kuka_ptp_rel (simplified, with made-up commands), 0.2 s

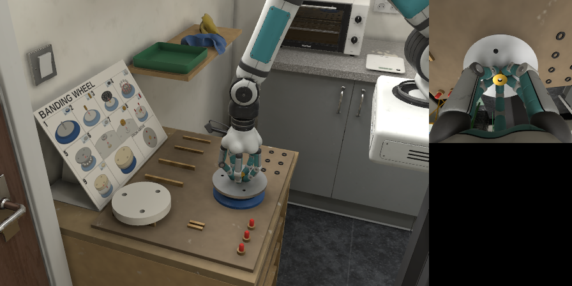R joints -13 38 123 1 19 165, 467 99 924, 0 1 -100, -89 -45 0, 20, tips 0 -18 147, 17 -6 146, 10 14 146, -12 14 147, -18 -6 146. Torso joints 822. Base. Camera 231 990 1562, 28 -81 -51, -94 -34 2

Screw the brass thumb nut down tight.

PTP_REL {A1 -0.09, A2 0.02, A3 -0.08, A4 0.03, A5 0.12, A6 -0.94}
GRIP(5.3)
SET_thumb({thumb_x 0.0, thumb_y -6.1, thumb_z 3.7})
SET_index({index_x 7.2, index_y -2.9, index_z 6.3})
SET_middle({middle_x 4.4, middle_y 5.5, middle_z 6.0})
SET_ring({ring_x -4.6, ring_y 6.0, ring_z 6.0})
SET_little({little_x -6.7, little_y -1.7, little_z 5.6})
